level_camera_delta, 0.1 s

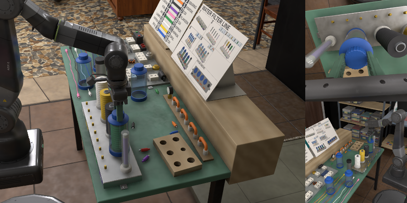R -105 752 1035, 0 100 0, -27 0 96, 43. Base. Camera 957, 1 56 83, 100 -2 0

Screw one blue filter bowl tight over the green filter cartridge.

R500500500500500500511 B500500500
